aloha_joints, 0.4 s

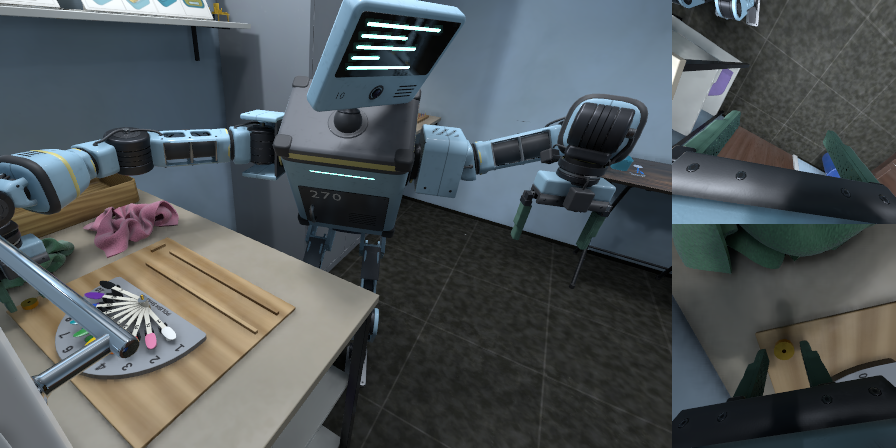R joints 131 56 -100 51 96 -88 -73, 601 -567 34, -1 0 -100, -92 38 1, 42. L joints 35 111 22 112 118 -101 29, 392 436 231, 0 0 -100, 0 100 0, 110. Torso joints 264. Base. Camera 1006 107 548, -86 -12 -50, -17 98 7
[0.610, 1.935, 0.392, 1.959, 2.058, -1.755, 0.510, 1.00, 2.286, 0.974, -1.752, 0.893, 1.681, -1.528, -1.266, 0.38, 0.264, 0.000, 0.000, 0.000]

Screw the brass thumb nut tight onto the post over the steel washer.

[0.610, 1.935, 0.392, 1.959, 2.058, -1.755, 0.510, 1.00, 2.261, 0.974, -1.747, 0.893, 1.680, -1.507, -1.265, 0.38, 0.264, 0.000, 0.000, 0.000]
